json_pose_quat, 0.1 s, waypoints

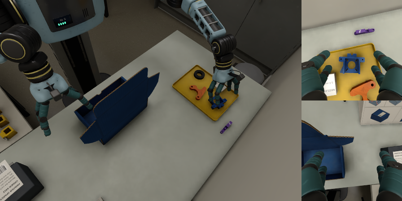R 497 -207 234, 41 -2 -91, 7 -100 6, 112, tips 19 -66 131, 19 66 131, -19 66 131, -19 -66 131. L 697 357 78, 50 -5 -87, -11 -99 0, 91, tips 19 53 131, 19 -53 131, -19 -54 131, -19 53 131. Base. Camera 820 -186 739, -37 35 -86, 61 79 6
{"right": {"position": [0.497, -0.207, 0.234], "rotation": [0.020, 0.977, 0.039, 0.208], "gripper": 0.112, "thumb": [0.019, -0.066, 0.131], "index": [0.019, 0.066, 0.131], "middle": [-0.019, 0.066, 0.131], "ring": [-0.019, -0.066, 0.131]}, "left": {"position": [0.697, 0.357, 0.078], "rotation": [0.013, 0.965, -0.053, 0.258], "gripper": 0.091, "thumb": [0.019, 0.053, 0.131], "index": [0.019, -0.053, 0.131], "middle": [-0.019, -0.054, 0.131], "ring": [-0.019, 0.053, 0.131]}, "base": [0.000, 0.000, 0.000]}

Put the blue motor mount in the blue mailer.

{"right": {"position": [0.497, -0.207, 0.235], "rotation": [0.027, 0.977, 0.040, 0.207]}, "left": {"position": [0.696, 0.357, 0.046], "rotation": [0.023, 0.962, -0.093, 0.257], "gripper": 0.068, "thumb": [0.019, 0.041, 0.131], "index": [0.019, -0.041, 0.131], "middle": [-0.019, -0.041, 0.131], "ring": [-0.019, 0.041, 0.131]}}
